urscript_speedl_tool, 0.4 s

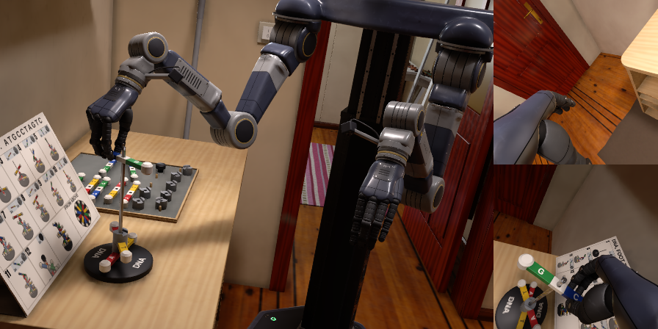R -233 407 1059, 0 100 -3, -51 -2 -86, 10, tips 15 34 124, 23 60 125, 5 58 125, -10 43 56, -22 42 51. L 292 466 952, 0 100 0, 41 0 91, 96, tips 15 12 123, 21 -106 124, 4 -106 125, -13 -107 122, -28 -104 102. Base. Camera 1417, 4 35 93, 99 -12 0

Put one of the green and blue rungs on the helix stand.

speedl(in_tool([-0.003, -0.001, 0.193, -0.01, 0.00, -0.06]), a=5) # right
rq_move(255) # right
set_thumb([0.000, 0.000, 0.000]) # right
set_index([0.000, 0.000, 0.000]) # right
set_middle([0.000, 0.000, 0.000]) # right
set_ring([0.000, 0.000, 0.000]) # right
set_little([0.000, 0.000, 0.000]) # right
speedl(in_tool([0.000, 0.000, 0.000, 0.00, 0.00, 0.00]), a=5) # left
rq_move(0) # left
set_thumb([0.000, 0.000, 0.000]) # left
set_index([0.000, 0.000, 0.000]) # left
set_middle([0.000, 0.000, 0.000]) # left
set_ring([0.000, 0.000, 0.000]) # left
set_little([0.000, 0.000, 0.000]) # left
set_base([0.000, 0.000, 0.000])
